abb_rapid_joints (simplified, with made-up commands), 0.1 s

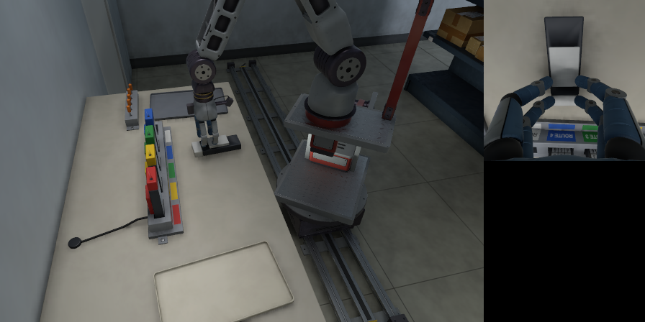R joints 50 28 126 0 26 -92, 565 -333 54, 0 0 -100, 74 67 0, 33, tips 18 -25 146, 18 24 146, -18 24 146, -18 -24 147. Torso joints 389. Base. Camera 1335 142 744, -68 -31 -66, -42 91 0
MoveAbsJ [50.4,27.7,126.3,0.0,26.2,-92.2], v10, fine, tool0;
g_MoveTo 33.4;
Set_thumb [18.4,-24.9,146.3];
Set_index [18.4,24.5,146.4];
Set_middle [-18.4,24.2,146.4];
Set_ring [-18.4,-24.2,146.5];
Set_torso [388.8];
Set_base [0.0,0.0,0.0];

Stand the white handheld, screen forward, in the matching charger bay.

MoveAbsJ [50.3,30.0,121.7,0.0,28.4,-91.9], v200, fine, tool0;
g_MoveTo 53.5;
Set_thumb [18.4,-35.9,146.3];
Set_index [18.4,36.5,146.4];
Set_middle [-18.4,36.2,146.4];
Set_ring [-18.4,-36.2,146.5];
Set_base [0.2,0.1,0.0];
